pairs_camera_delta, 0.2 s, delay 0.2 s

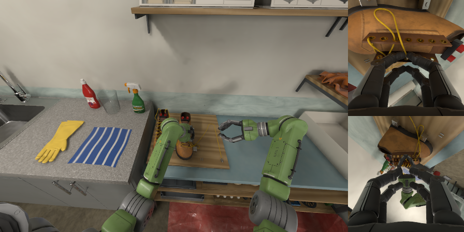R 237 78 643, -80 14 59, -1 97 -24, 14, tips 18 -15 146, 18 15 146, -18 15 147, -18 -15 146. L 92 107 762, 41 21 89, -1 -97 23, 0, tips 18 8 146, 18 -9 146, -18 -6 147, -18 5 147. Base. Camera 728, 1 -74 -67

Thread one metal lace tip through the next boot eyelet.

R: position x=+0 y=+0 z=+0 grip=+1 thumb thumb_x=+0 thumb_y=+0 thumb_z=+0 index index_x=+0 index_y=+1 index_z=+0 middle middle_x=+0 middle_y=-1 middle_z=+0 ring ring_x=+0 ring_y=+1 ring_z=+0 | L: position x=+0 y=+1 z=+2 grip=-1 thumb thumb_x=+0 thumb_y=-8 thumb_z=-4 index index_x=+0 index_y=+12 index_z=-5 middle middle_x=+0 middle_y=+14 middle_z=-7 ring ring_x=+0 ring_y=-15 ring_z=-7 | base forward=+0 left=+0 turn_left=+0.0
